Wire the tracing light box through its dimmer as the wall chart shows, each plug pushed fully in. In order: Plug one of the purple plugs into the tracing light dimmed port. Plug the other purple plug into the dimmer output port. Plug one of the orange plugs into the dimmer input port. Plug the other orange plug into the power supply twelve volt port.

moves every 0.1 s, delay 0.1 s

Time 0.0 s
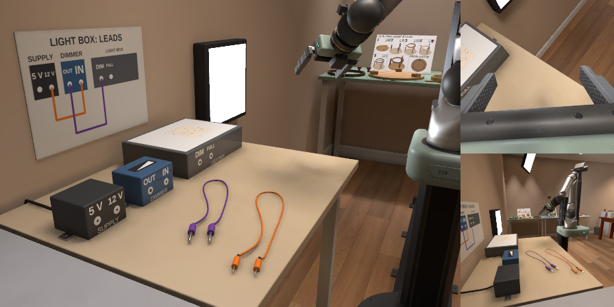C519 R560539526475565571597513523110e645446498

hold
B505500500
B518500500
B534499500
B544499500
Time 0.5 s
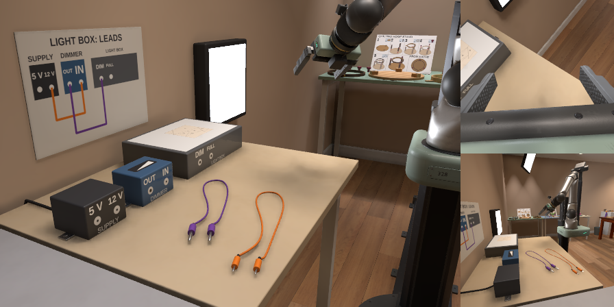C519 R557539522474565571597513523110e644446495

B546500499
B540499499
B527499500
hold
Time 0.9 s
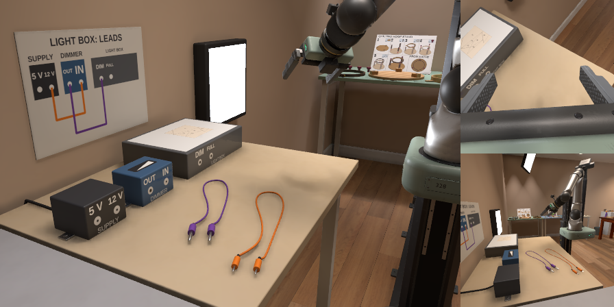C519 R547539505475565572597513522110e634446478

hold
hold
hold
hold
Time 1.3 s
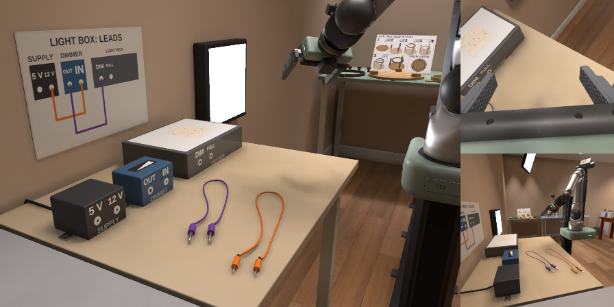C519 R547539505475565572597513523110e633446476

hold
hold
R493502495501493499479
R486505491501484499460
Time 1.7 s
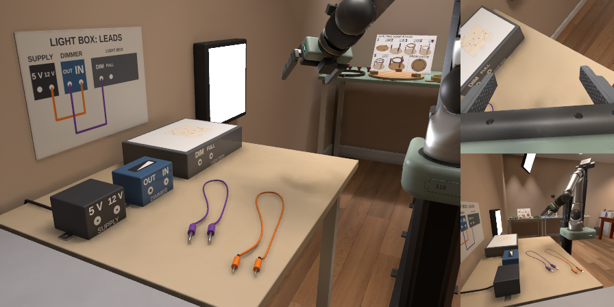C519 R547539505474565571596513524110e633446476

R482507488501478498461
R480508486501474496471
R476510482501472495500
R473512479501471495480
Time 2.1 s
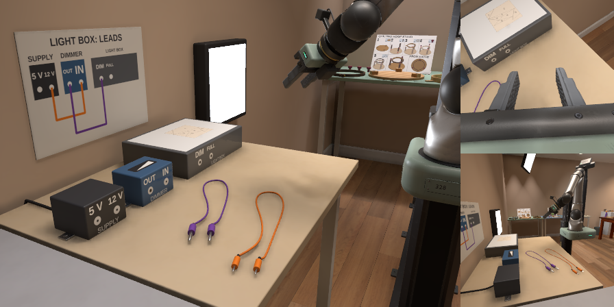C519 R538543499453566559582508556048e634446477

R471514477501471495500
R470515476501472494500
R469516475501472494500
R469516475501472494500
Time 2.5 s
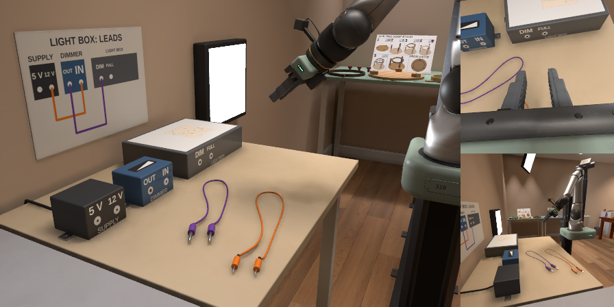C519 R525549488438570537551500586028e629446476

R470517475500472495500
R472516475499472495500
R477514480499477496500
R482511485499483498500
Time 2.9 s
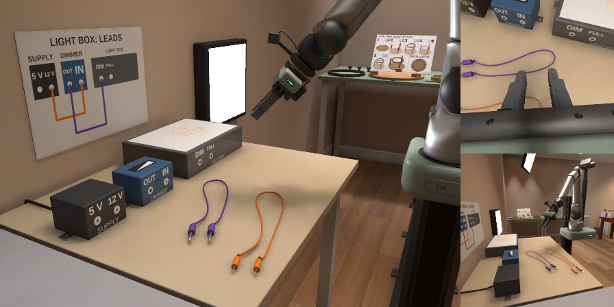C519 R513556477435575510511497599028e616448474

R485509486499485498500
R485509486499484498500
R484510486498483498500
R483510485498483499500
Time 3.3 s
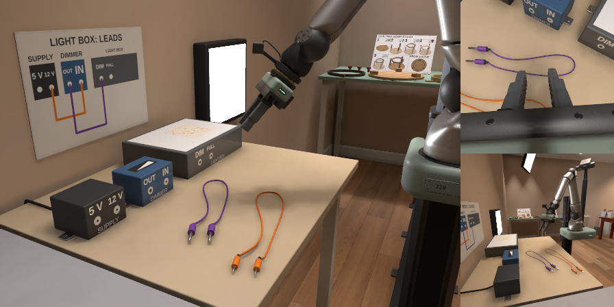C519 R506562471437578493486498599028e607451481

R483510483498482499500
R480513481497478499500
R476518478496474499500
R475520477495472499500
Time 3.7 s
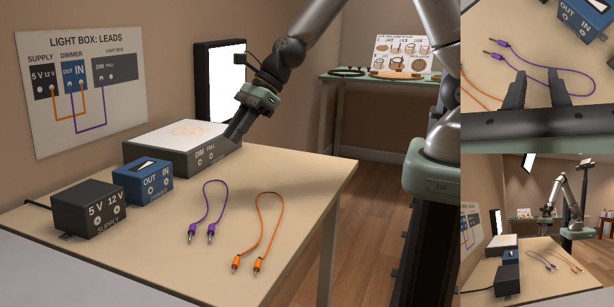C519 R498567463445578472456502590028e595457495

R476521476494471500500e458536525
R477521477494471502500e459538518
R479522478494471503500e459540510
R482521481493471504500e462540504
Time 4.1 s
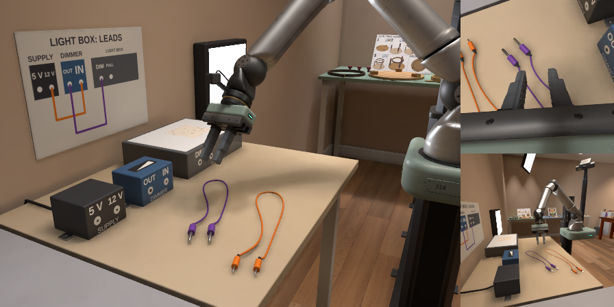C519 R487577453463574444421507562028e577473507

R485519483493472505500e465539500
R488517486494473506500e469537495
R491515489495474507500e473534491
R494513492496480506500e479527488
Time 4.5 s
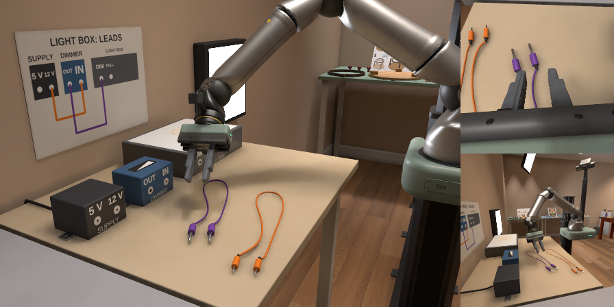C519 R481585446486566426402504522028e561490506

R496510494498487503500e485518486
R498505497500493501500
hold
hold
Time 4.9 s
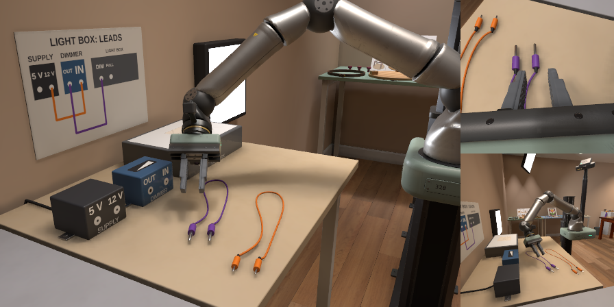C519 R479588444497564423400500504028e554499501

hold
R500502492
R501505485
R501511480
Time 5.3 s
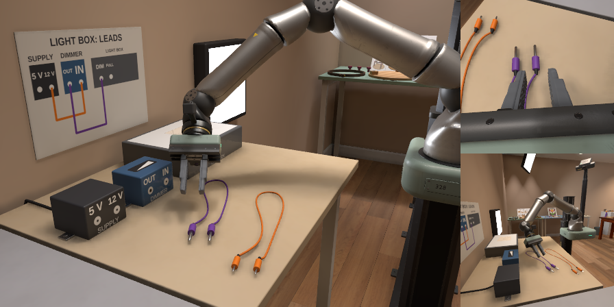C519 R479589441497564423400500504028e554499501

R500516480500501500500
R500520480
R501521483
R500519488
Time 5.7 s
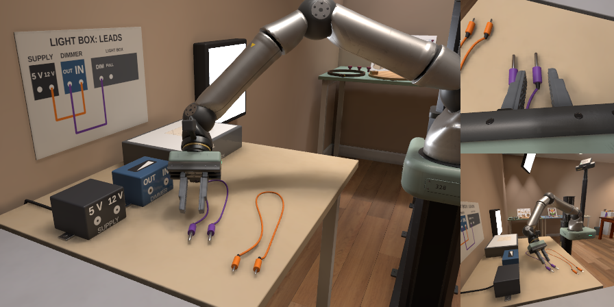C519 R480596433497564423400500505028e551502497

R500515492
R500512496
R500507498
R500503499
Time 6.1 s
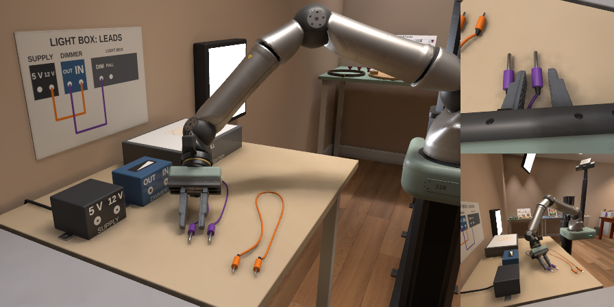C519 R480603430497564423400500505028e548507495

R500501499
R500500500500500500472
R500500500
hold
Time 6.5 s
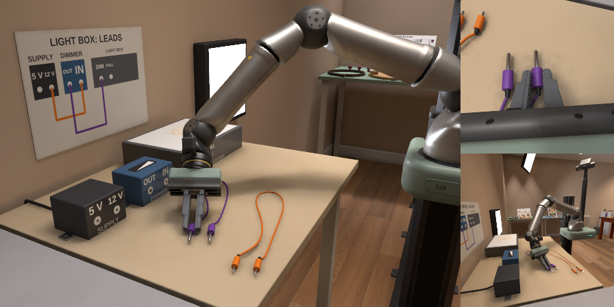C519 R480603429496564423400500505014e548508495

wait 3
R501493502500501500500
R502486506502504500500
R504484514508512498500
R506486521514521494500
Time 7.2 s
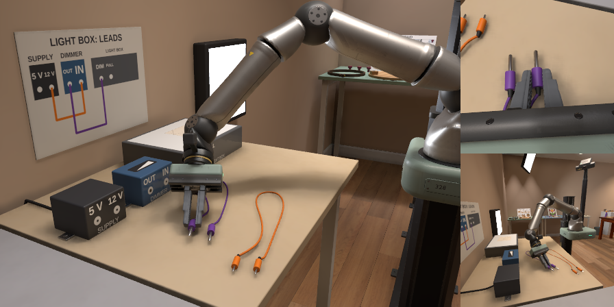C519 R480600430494565424400500508013e550504495

R509488527515526493500e525454487
R511490532513527494500e526459489
R512492537510528496500
R512494538509529497500
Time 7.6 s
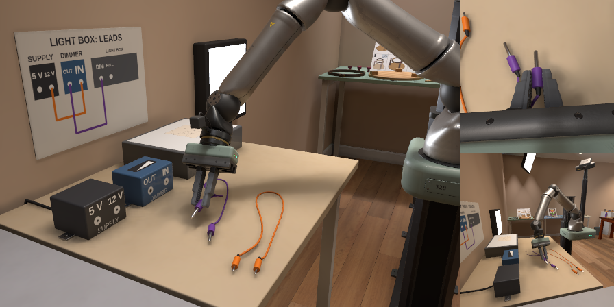C519 R484595442476580444410504544013e560485491

R512496539508530498500
R512497539507530500500
R512499541506530501500
R511500542505530502500
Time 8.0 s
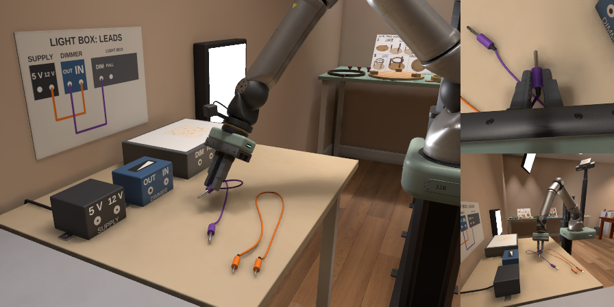C519 R489593460458585469439498579013e571473488

R510501541503530504500
R510501542502530505500e509504544
R508502543502529507500e506507536
R506503540501528509500
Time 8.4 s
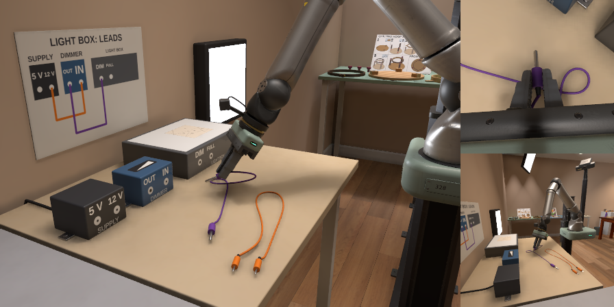C519 R494593479446584497482492598013e576471500

R502504539500528510500
R499505536499527511500
R494505530499525515500
R491505525499522517500
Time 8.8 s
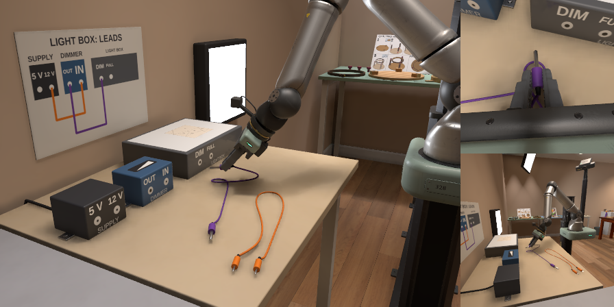C519 R495595496438575522526493596013e575476511

R491505518500514512500
R492505510501506505500
R495503505
R498502502500501500500
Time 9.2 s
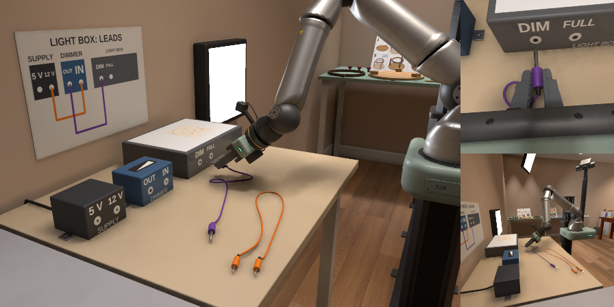C519 R492597504432564537548500588013e570484516

R500500500
hold
R500500500
R496500502500500499500
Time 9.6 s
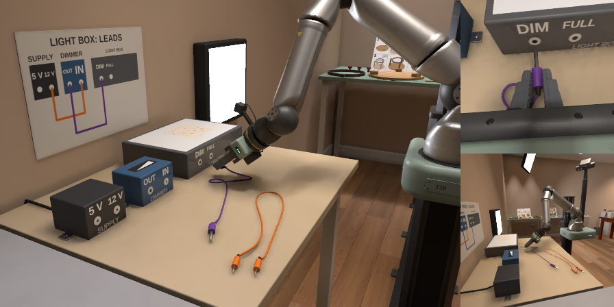C519 R491597505433564537548500587013e570485515

R493499503e500501503
R491499504
R491500505
R490500505
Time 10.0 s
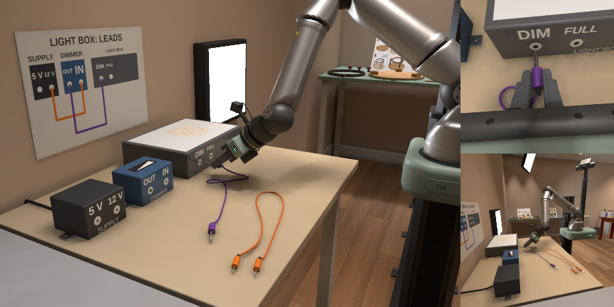C519 R489597506433564537549500587013e569485516

R491500505
R490499505499500500500
R491500505
R490500506
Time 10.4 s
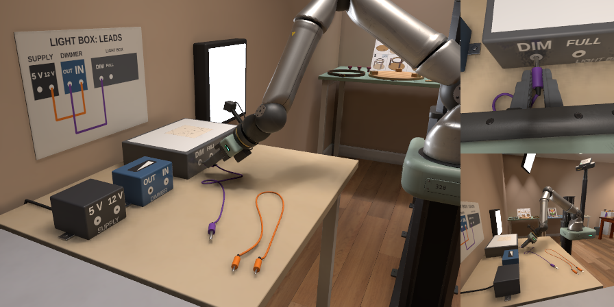C519 R485597508434565537549500587013e569486516

R490500506
R490500506
R489500507
R488500507
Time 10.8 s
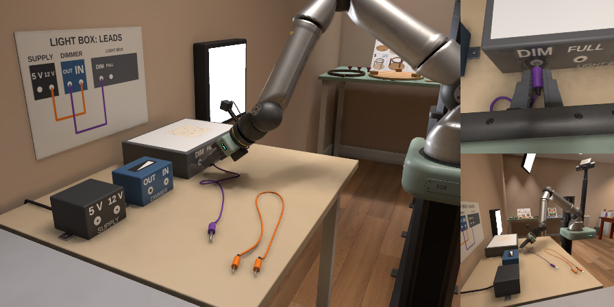C519 R483597509434566536548500587013e568487516

R491499506501500501500
R493499505
R493499506
hold
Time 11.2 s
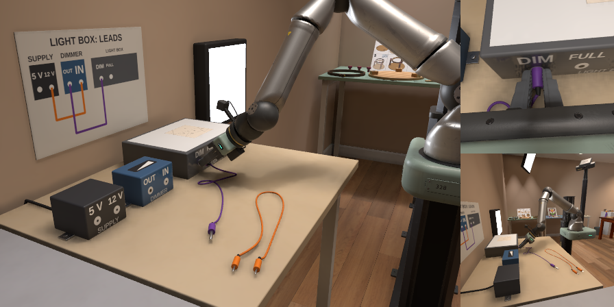C519 R481597510434566536548500588013e568487516

R494499505
R496499503
R498499501e500503503
R500499500
R501499499
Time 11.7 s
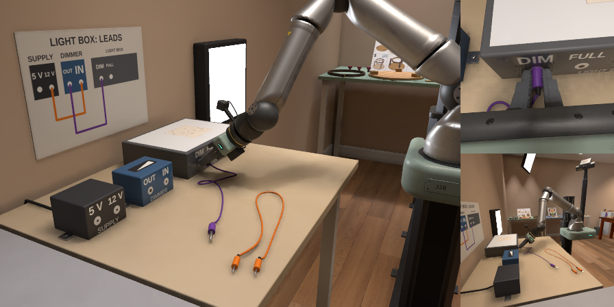C519 R481597510434566536548500588013e568487517

hold
hold
R500500500500500500500
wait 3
R500500500500500500515
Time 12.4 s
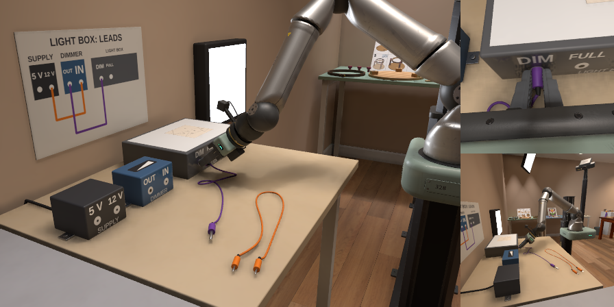C519 R481597510434565537548500587013e568488517

hold
hold
hold
R502498498
R507493495
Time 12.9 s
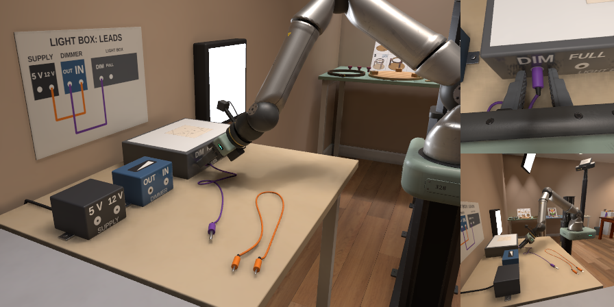C519 R481597510434565537548500588028e568488517

R511489490500496500500
R512488484500486501500
R511488478500477501500
R509490473500473500500e520491517
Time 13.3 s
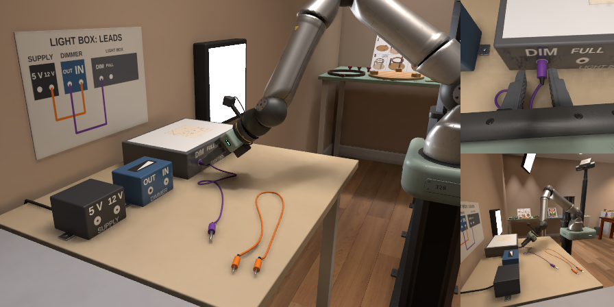C519 R485593505430565530540500592028e572483517

R507492469500472500500e519499523
R506494466500472500500e517510532
R505496463500472500500e515519538
R503497463500472500500e511525537
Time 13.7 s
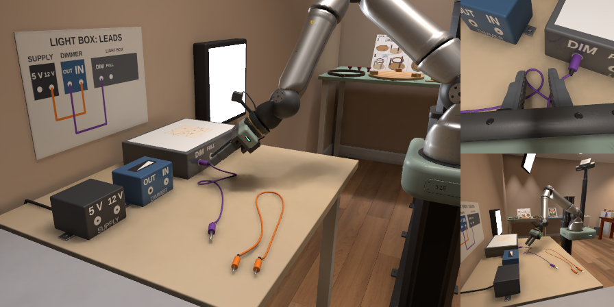C519 R489589492424565500499499600028e580482526

R501499462499471501500e506527531
R500500462499471501500e501527524
R500501462499472500500e495524515
R500502462499472500500e489518504
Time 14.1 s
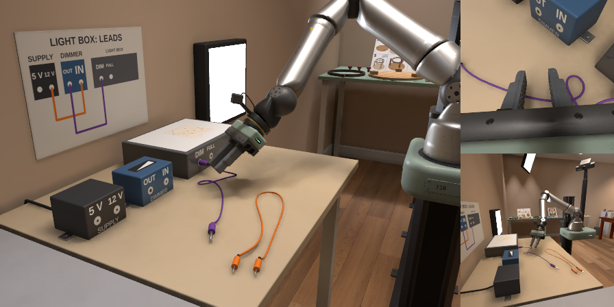C519 R490589475431565468457499590028e583492539

R500504463499471501500
R500505465499472501500
R500505468499472500500e475497472
R501505471500472500500e473492463
